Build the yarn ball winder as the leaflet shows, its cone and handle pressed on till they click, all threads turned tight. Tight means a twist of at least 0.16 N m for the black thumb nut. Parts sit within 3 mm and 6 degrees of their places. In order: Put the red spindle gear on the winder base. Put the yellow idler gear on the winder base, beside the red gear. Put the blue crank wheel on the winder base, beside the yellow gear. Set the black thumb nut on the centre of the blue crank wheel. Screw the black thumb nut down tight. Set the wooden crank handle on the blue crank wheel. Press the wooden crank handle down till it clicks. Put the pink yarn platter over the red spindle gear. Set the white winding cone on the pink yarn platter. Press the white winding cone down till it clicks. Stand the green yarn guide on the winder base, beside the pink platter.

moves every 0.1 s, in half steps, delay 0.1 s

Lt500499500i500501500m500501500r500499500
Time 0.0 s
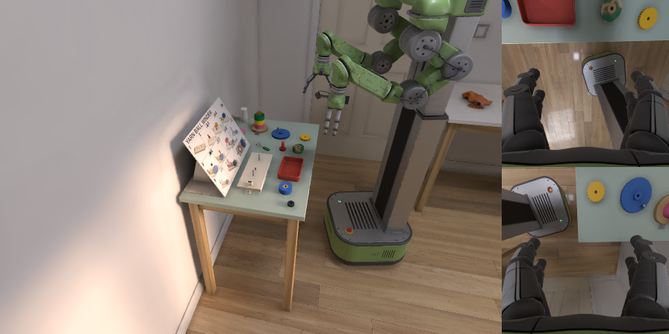C537 R581665638494599491403497522126t518426647i518574647m482574647r482426647e656631645 L581665552496600506528495596126t518574647i518426647m482426647r482574647e655630546

R496502513506498502500t500506500i500494500m500494500r500506500 L489498509501502503500t500494500i500506500m500506500r500494500
R487508532516496503500t500512500i500489500m500489500r500511500e492512499 L470496522502502507500t500488500i500512500m500512500r500488500e490500499
R476516560529492508500t500511500i500489500m500489500r500511500 L446506535504504512500t500489500i500512500m500512500r500489500
R463522587543488510500t500509499i500490499m500490499r500510499 L429524548507508517500t500491500i500511500m500511500r500489500
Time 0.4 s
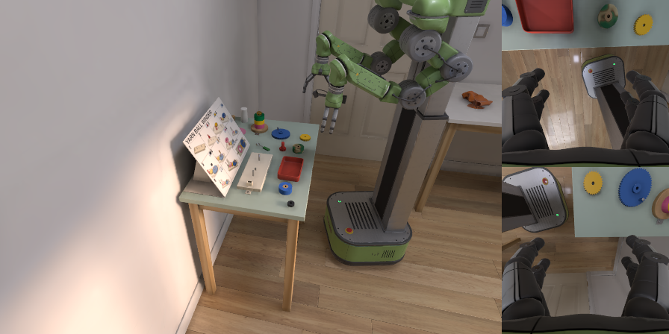C537 R580665642493600496402494521119t518433647i518567647m482567647r482433647e655632645 L578665554494600507529495596119t518567647i518433647m482433647r482567647e653630546

R452518608557484512500t500506500i500489500m500489500r500511500 L419542555510510522500t500494500i500511500m500511500r500489500
R443508622565480513500t500505500i500489500m500489500r500511500 L419556553510510527500t500495500i500511500m500511500r500489500
R437490627572476513500t500505500i500488500m500488500r500512500 L422562552510510528500t500495500i500511500m500511500r500489500
R434472624577474511500t500507500i500489500m500489500r500511500 L426566551509510530500t500493500i500510500m500510500r500490500
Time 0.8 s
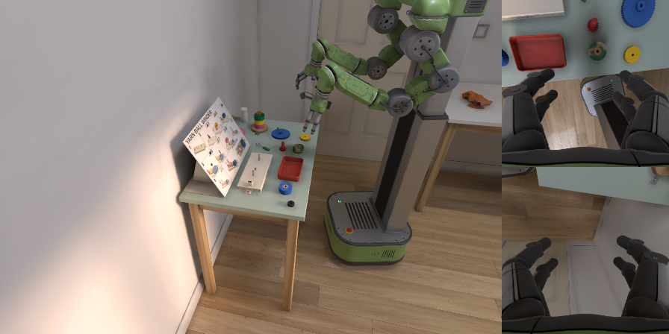C537 R568669668483592536402481502092t518444647i518552647m482552647r482448647e651638645 L559674567479597515537494593091t518556647i518449647m482449647r482552647e644639546

R429454613582470508500t500508500i500496500m500496500r500504500 L427568550509510530500t500492500i500504500m500504500r500496500
R421438600586466507500t500508500i500496500m500496500r500504500 L429570548509512530500t500491500i500504500m500504500r500496500
R414424581587464504500t500502500i500499500m500499500r500501500 L429568548509510530500t500502500
R409412558589462500500t500508500i500480498m500480498r500520498 L429568550508508528500t500491499i500521497m500521497r500479497
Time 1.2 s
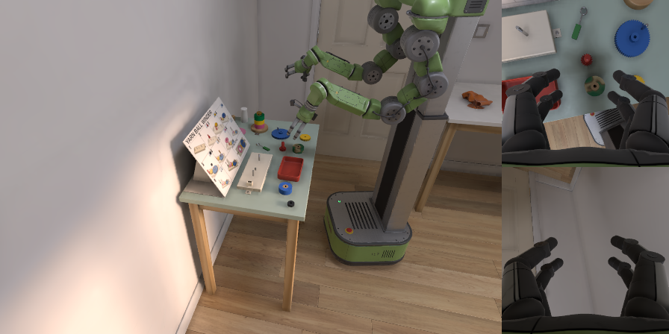C537 R552658692467557575406486469075t518453647i518544647m482544647r482456647e647644645 L543689578462590523545496589075t518547647i518456647m482456647r482545647e641649547

R404408529590460496500t500501500i500499500m500499500r500501500 L435558544507506523500t500500499i500501500m500501500r500499500
R400410503589458492500t500503500i500498500m500498500r500502500 L448542536504506518500t500496500
R403408481586458488500i500509500m500509500r500492500 L467522523503504511500t500499500i500491501m500491501r500509501
R408402467582458489500i500505500m500505500r500495500 L489508509t500498500
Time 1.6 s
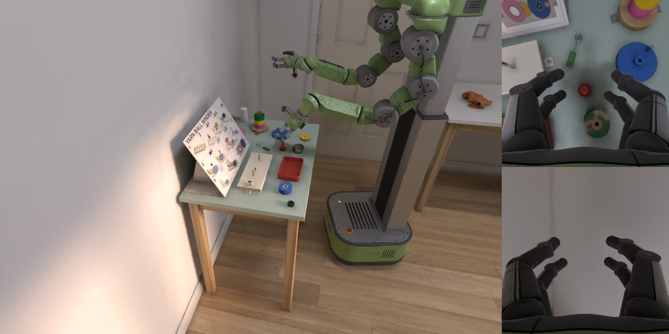C537 R533640698448514585417514447066t518456647i518538647m482538647r482462647e641648645 L531699586452583528549500587067t518545646i518461647m482461647r482539647e635653549

R418392456579458490500 Li500498500m500498500
R428384451579458490500
R440384445582460489500
R448396434584462488500
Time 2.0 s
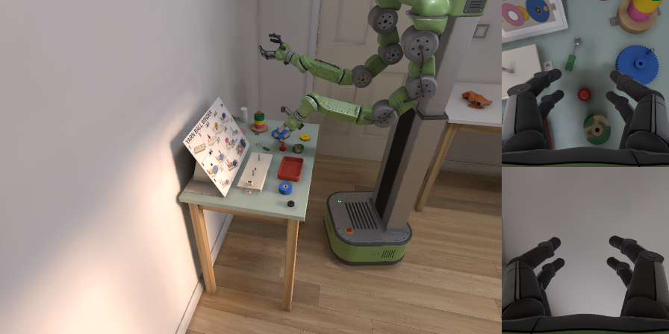C537 R512614689424472558438558447070t518457647i518543647m482543647r482457647e636649645 L529700587450582528550500587070t518543646i518457647m482457647r482542647e635653550

R455418426587462485500
R462440424588466481500
R473468428590468477500
R482492433589470473500e482486515
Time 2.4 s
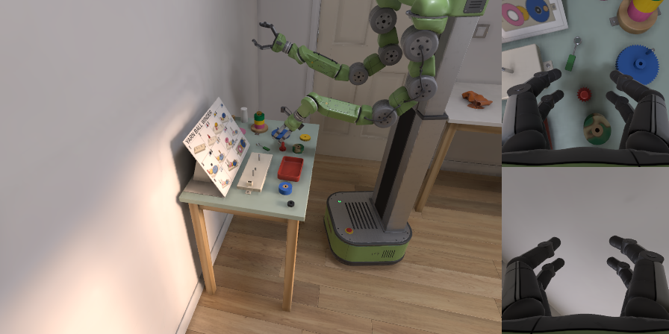C537 R502598673409460515458589482070t518457647i518543647m482543647r482457647e632646648 L529700587450582528550500587070t518543646i518457647m482457647r482542647e635653550

R488520439588474470500e482488515
R490546446587476466500
R494568456585478461500
R500584468582480456500
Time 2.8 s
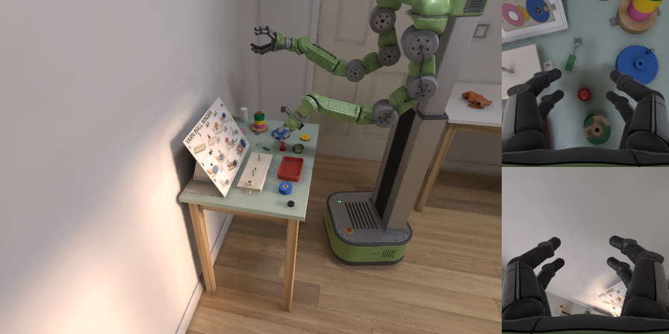C537 R499605659403485480479591535070t518457647i518543647m482543647r482457647e629643650 L529700587450582528550500587070t518543646i518457647m482457647r482542647e635653550

R510594489581482451500
R522598509580484449500
R539596534577486445500
R553592556576488443500
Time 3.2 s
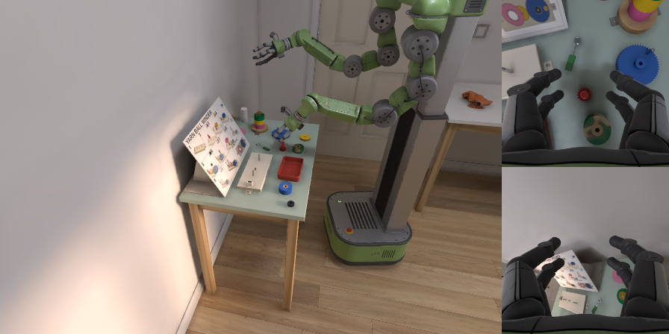C537 R501627658410534474500560580070t518457647i518543647m482543647r482457647e625638652 L529700587450582528550500587070t518543646i518457647m482457647r482542647e635653550

R563576571571490444500
R569558578562492445500
R564540568549494453500
R551524550535496465500
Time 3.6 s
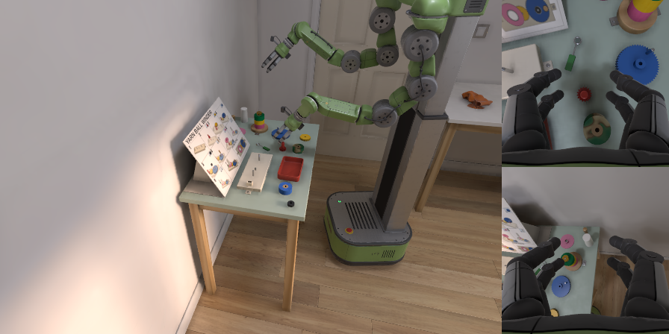C537 R515643674433574495508514599070t518457647i518543647m482543647r482457647e623632654 L529700587450582528550500587070t518543646i518457647m482457647r482542647e635653550

R532512530521498480500
hold
R504500499
hold
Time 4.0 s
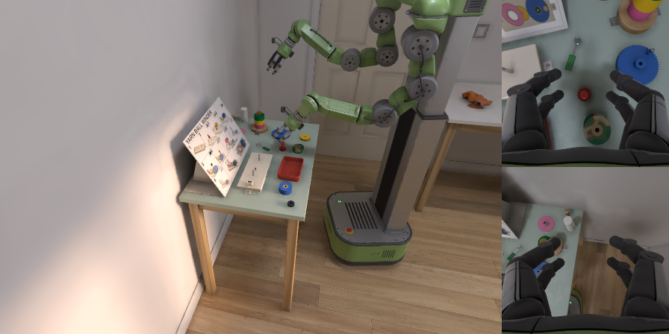C537 R521646680443582504508500600070t518457647i518543647m482543647r482457647e622630654 L529700587450582528550500587070t518543646i518457647m482457647r482542647e635653550

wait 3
R503496497 L503498499
hold
hold
L503500499t500499500r500499500
L503512499t500494500i500506500m500506500r500494500
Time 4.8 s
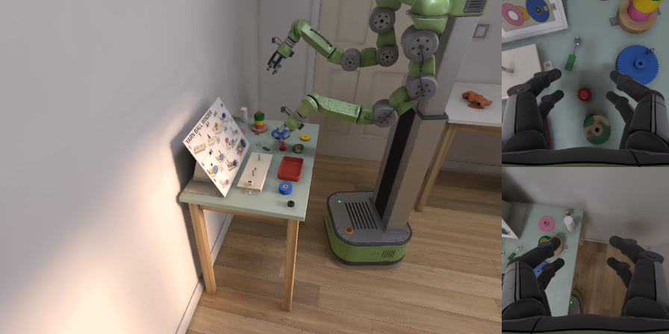C537 R521646680443582504508500600070t518457647i518543647m482543647r482457647e622630654 L529700587450582528550500587070t518543646i518457647m482457647r482542647e635653549

L501524498t500488500i500512500m500512500r500488500
L501532498501500503500t500488500i500512500m500512500r500488500
L501534498t500488500i500512500m500512500r500488500
L501526498t500488500i500512500m500512500r500488500
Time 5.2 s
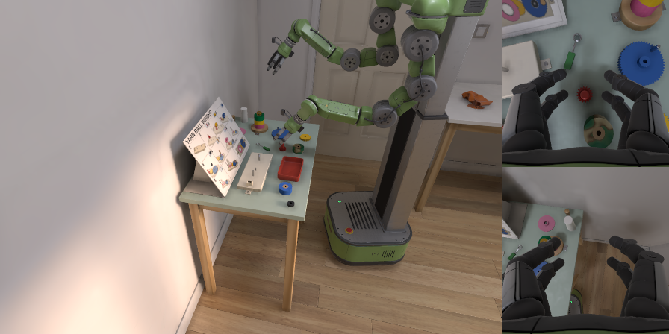C537 R521646680443582504508500600070t518457647i518543647m482543647r482457647e622630654 L529705587450582529550500587050t518532647i518466647m482466647r482533647e635654549

L503518499t500488500i500513500m500513500r500487500
L503508499t500488500i500513500m500513500r500487500
Lt500495500i500507499m500507499r500494499
Lt500495498i500509497m500509497r500491497
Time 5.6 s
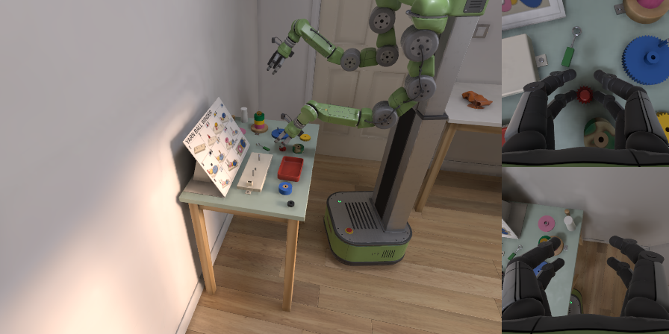C537 R521646680443582504508500600070t518457647i518543647m482543647r482457647e622630654 L529709587450582529550500587021t518517647i518481647m482481647r482519647e635655549

Lt500498500i500503500m500503500r500497500
Lt500498499i500502499m500503499r500497499
Lt500493498i500509497m500512496r500489496
Lt500487494i500518491m500520490r500480490
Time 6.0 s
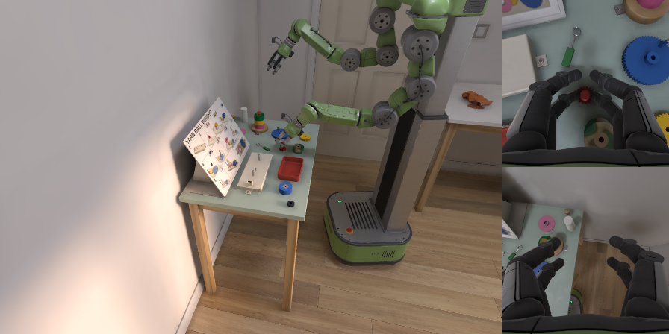C537 R521646680443582504508500600070t518457647i518543647m482543647r482457647e622630654 L529709587450581529550500587010t518513646i518487646m482485647r482515647e635655549

L503496499t500487494i500520490m500523489r500477489
L499478496500498500500i500513493
L494458487t500498499i500504498m500513494r500486494
L478452463500496500500t500506502i500493503m500503499r500497499
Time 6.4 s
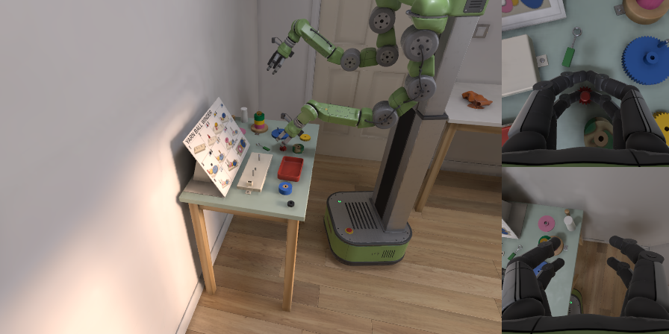C537 R521646680443582504508500600070t518457647i518543647m482543647r482457647e622630654 L529707587450582528549500587000t518507643i518496642m482487645r482513645e635654549

L463458435500492500500t500506502i500492503m500502499r500498499
L450464420500490500500i500494502m500503499
L448470415500488500500t500496499i500505498m500512496r500488496
L449474413500488500500t500489495i500516493m500520491r500480491
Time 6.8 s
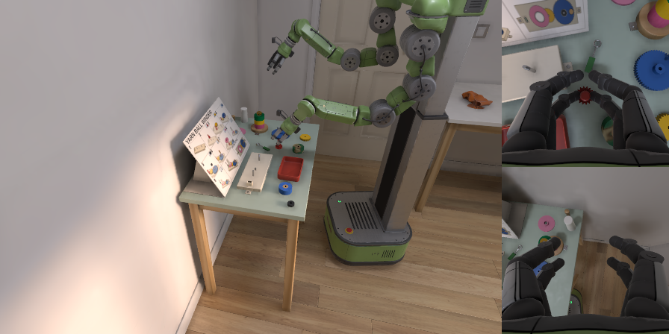C537 R521646680443582504508500600070t518457647i518543647m482543647r482457647e622630654 L522699575448582526545500589007t518512645i518489645m482486646r482514646e630652548

L449478412500486500500t500487494i500518491m500522489r500477489
L449480412500486500500i500513493
L449482412498486499500t500498499i500503498m500513494r500487494
L447486413498488499500t500506502i500493503m500503499r500497499
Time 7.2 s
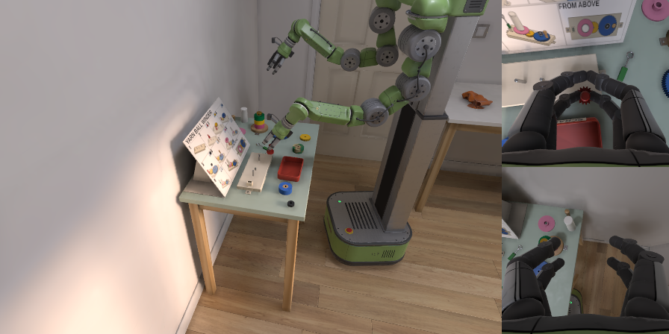C537 R521646680443582504508500600070t518457647i518543647m482543647r482457647e622630654 L510694557446582522537499593000t518507643i518496642m482487645r482513646e621649545

L447490413499488502500t500506502i500492503m500502499r500498499
L449494413499488502500m500503499r500497499
L452496417497488501500t500496499i500505498m500511496r500488496
L460500430498492499500t500489495i500516493m500520491r500480491
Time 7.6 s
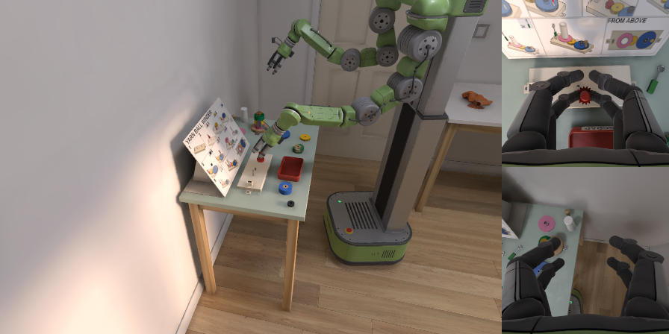C537 R521646680443582504508500600070t518457647i518543647m482543647r482457647e622630654 L498692538445582517529499596008t518512645i518489645m482486646r482514646e609645540

L473504449500494500500t500487494i500518491m500523489r500477489
L487504475t500491496i500512494
L499500491t500498500i500503499m500513495r500487495
Lt500506502i500493503m500503499r500497499
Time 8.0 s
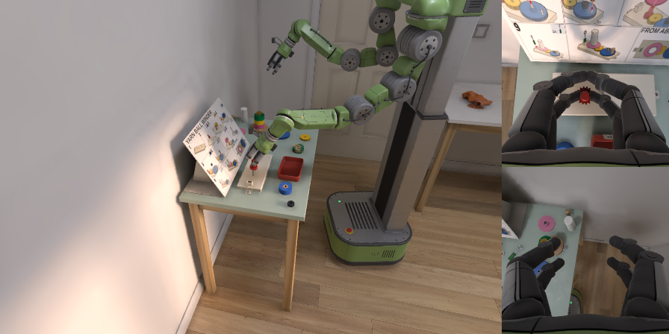C537 R521646680443582504508500600070t518457647i518543647m482543647r482457647e622630654 L491693527445582515524499597000t518507643i518496642m482487645r482513646e602641535

Lt500506502i500492503m500502500r500498500
L501498503r500497499
Lt500496498i500505497m500512495r500488495
Lt500488494i500516492m500521490r500480490
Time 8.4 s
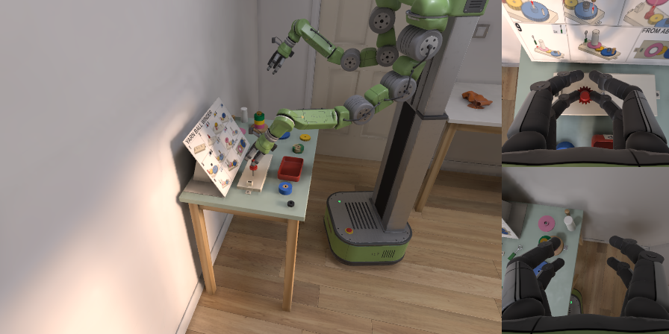C537 R521646680443582504508500600070t518457647i518543647m482543647r482457647e622630654 L491693527444582514524500597008t518513645i518489645m482485646r482514646e602641535

L501498503t500487494i500518491m500523489r500477489
L501498503t500492496i500512494r500478489
Lt500499500i500502500m500513495r500487495
Lt500506502i500492503m500503499r500497499
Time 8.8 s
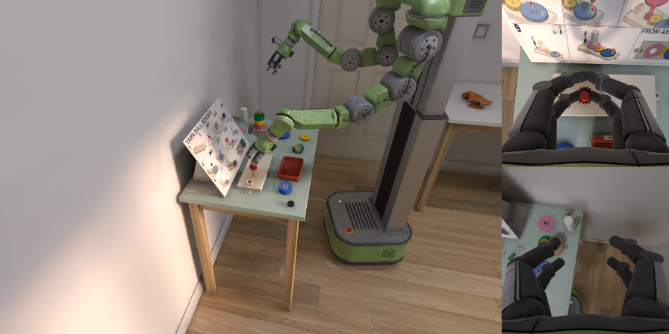C537 R521646680443582504508500600070t518457647i518543647m482543647r482457647e622630654 L491693527444582514524500597000t518507643i518496642m482487645r482513645e601641535

Lt500506502i500492503m500502499r500498499
hold
Lt500495498i500506497m500512495r500488495
Lt500488495i500517492m500521490r500479490
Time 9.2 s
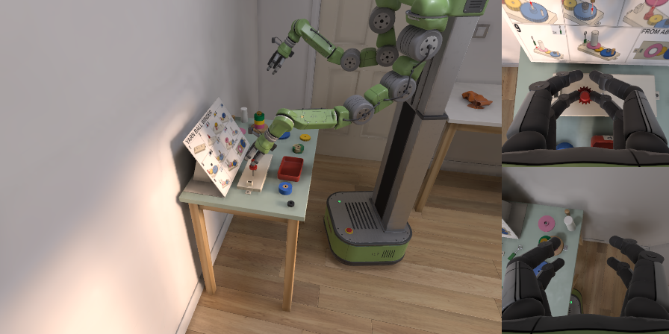C537 R521646680443582504508500600070t518457647i518543647m482543647r482457647e622630654 L491693527444582514524500597008t518513645i518489644m482486646r482514646e601641535

Lt500487494i500518491m500523489r500477489
Lt500492497i500512495m500522490r500478490
Lt500499500i500501500m500512495r500488495
Lt500507503i500491504m500502500r500498500
hold
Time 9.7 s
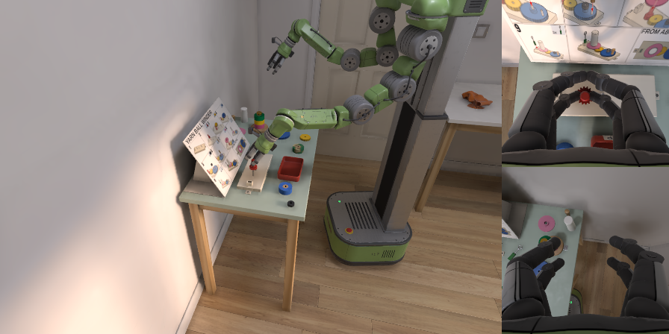C537 R521646680443582504508500600070t518457647i518543647m482543647r482457647e622630654 L491693527444582514524500597000t518508643i518495642m482487645r482513645e601641535

Lt500504501m500503499
Lt500495498i500507497m500513495r500488495
Lt500487494i500518491m500521490r500479490
Lt500487494i500518491m500523489r500477489
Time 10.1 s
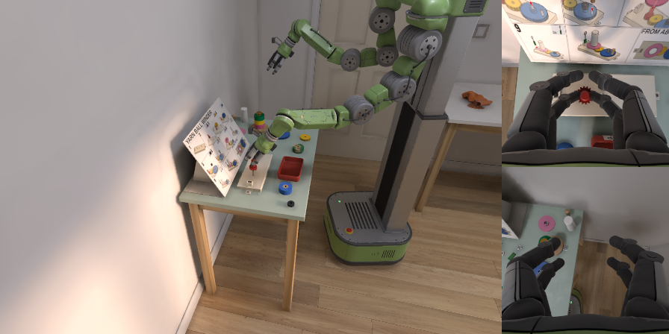C537 R521646680443582504508500600070t518457647i518543647m482543647r482457647e622630654 L491693527444582514524500597002t518510644i518492643m482487646r482513646e601641535

Lt500492496i500512494m500522489r500478489
Lt500498499i500503499m500514494r500486494
Lt500505502i500493503m500504499r500496499
Lt500507502i500491503m500502499r500498499
Lt500505502i500493503
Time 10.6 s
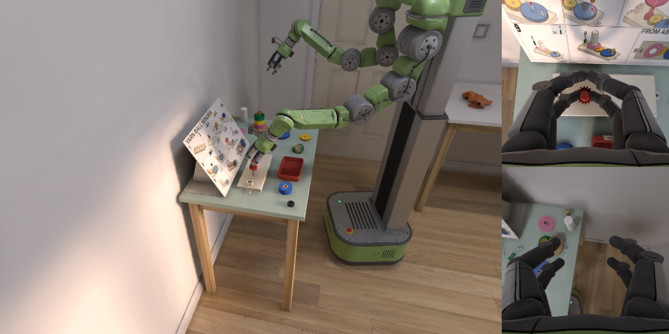C537 R521646680443582504508500600070t518457647i518543647m482543647r482457647e622630654 L491693527444582514524500597001t518510644i518493643m482486646r482514646e601641535

Lt500496499i500505498m500512496r500489496
Lt500488495i500516492m500520491r500480491
Lt500487494i500518491m500523489r500477489
Li500512494m500522489
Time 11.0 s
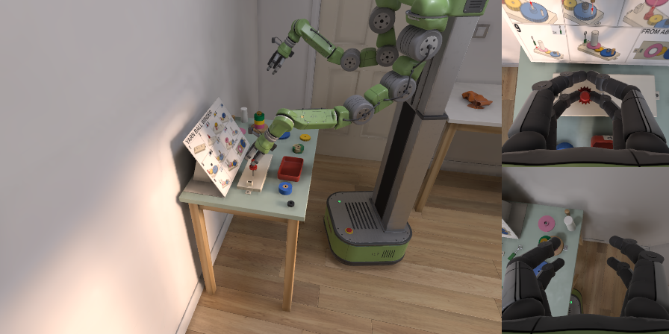C537 R521646680443582504508500600070t518457647i518543647m482543647r482457647e622630654 L491693527444582514524500597000t518507643i518495642m482487646r482513646e601641535

Lt500499499i500503499m500513494r500487494
Lt500506502i500492503m500503499r500497499
Lt500507502i500492503m500502499r500498499
Lt500505502
L502504501499500502500t500495498i500506497m500513495r500488495
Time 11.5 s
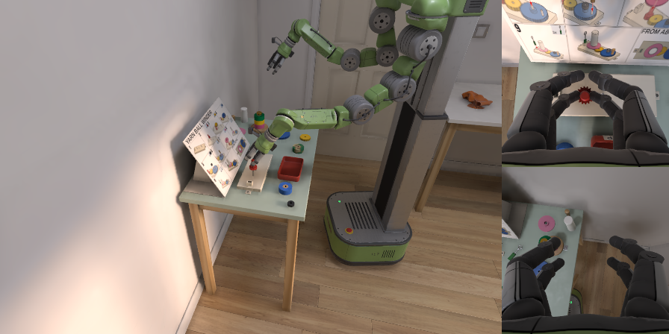C537 R521646680443582504508500600070t518457647i518543647m482543647r482457647e622630654 L491693527444582514524500597007t518513645i518490644m482486646r482514646e601641535

L500514500t500487495i500517492m500521490r500479490
L502522501499500502500t500487494i500518491m500523489r500478489
L502520501t500494497i500509496m500519491r500481491
L502522501t500501501i500498501m500509497r500491497
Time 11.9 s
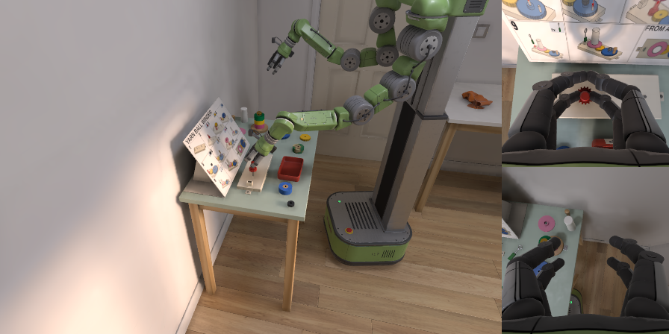C537 R521646680443582504508500600070t518457647i518543647m482543647r482457647e622630654 L490696527443581514524500597000t518507643i518496641m482487645r482513645e602641535

L501524498t500506503i500491504m500502500r500498500
L503530499t500506502
L503528499t500502500i500497501m500506498r500494498
L502518501t500493497i500510496m500515494r500485494
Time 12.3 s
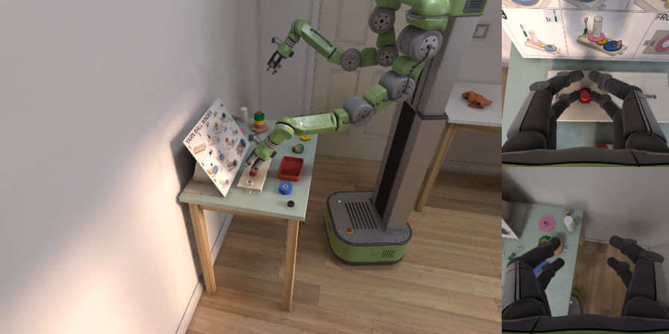C537 R521646680443582504508500600070t518457647i518543647m482543647r482457647e622630654 L491702527443581514524500597008t518513645i518489645m482486646r482514646e601642535

L502508501t500487494i500519491m500523489r500477489
Lt500489495m500522489
Lt500494497i500509495m500519491r500481491
Lt500501501i500498501m500509497r500491497
Lt500507502i500491503m500502499r500498499
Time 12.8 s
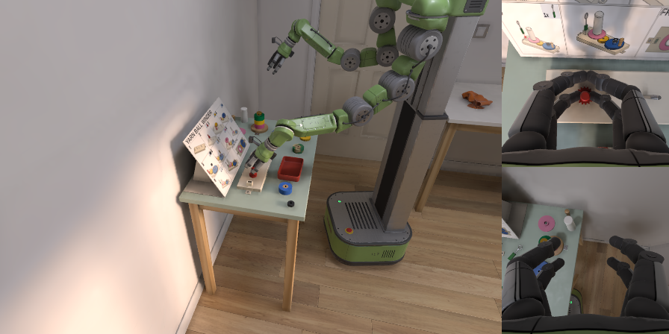C537 R521646680443582504508500600070t518457647i518543647m482543647r482457647e622630654 L490704527443581514524500597000t518507643i518496642m482487646r482513645e601643535

Lt500506502
Lt500502501i500498501m500506498r500493498
Lt500492497i500511495m500516493r500484493
Lt500486494i500519491m500522489r500477489
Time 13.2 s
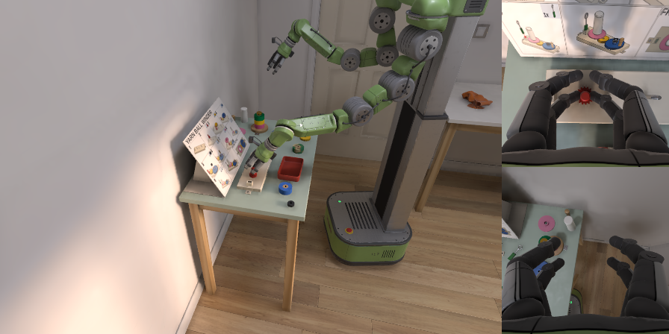C537 R521646680443582504508500600070t518457647i518543647m482543647r482457647e622630654 L490704527443581514524500597007t518512645i518490644m482486646r482514645e601643535

Lt500489495
Lt500496498i500506497m500517493r500483493
Lt500503501i500496502m500507498r500493498
Lt500506503i500491504m500502500r500498500
Lt500506502i500492503
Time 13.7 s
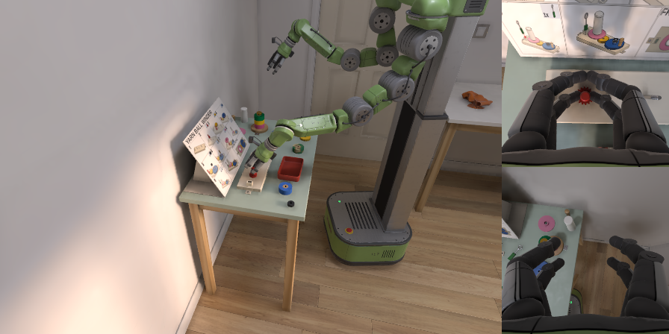C537 R521646680443582504508500600070t518457647i518543647m482543647r482457647e622630654 L490704527443581514524500597000t518508643i518495642m482487645r482513645e601643535

Lt500499500i500501500m500508497r500492497
Lt500491496i500513494m500517493r500482493
Lt500487494i500518491m500522489r500477489
hold
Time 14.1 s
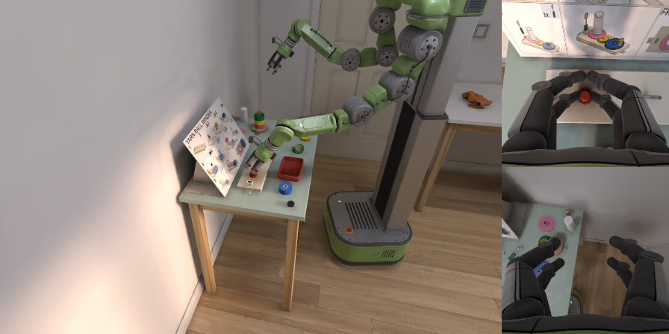C537 R521646680443582504508500600070t518457647i518543647m482543647r482457647e622630654 L490704527443581514524500597000t518508643i518495642m482487645r482513645e601643535

Lt500496498i500505497m500516493r500484493
Lt500503501i500495502m500506498r500494498
Lt500506503i500491504m500502500r500498500
Lt500506502i500493503
Lt500501500i500501500m500507497r500492497
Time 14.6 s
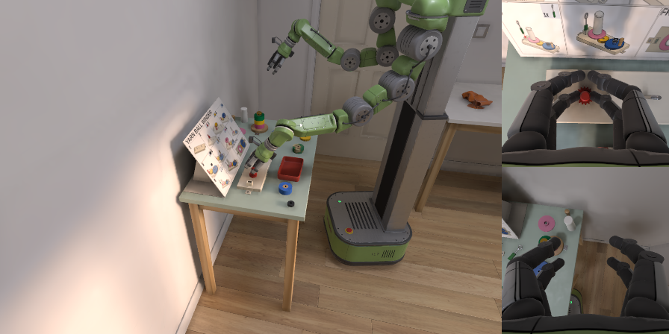C537 R521646680443582504508500600070t518457647i518543647m482543647r482457647e622630654 L490704527443581514524500597002t518510644i518492643m482486646r482514646e601643535

Lt500491496i500512494m500517493r500483493
Lt500492496m500515493r500485493
L504500501t500503500i500497500m500504497r500495497
Lt500516503i500482504m500491500r500509500
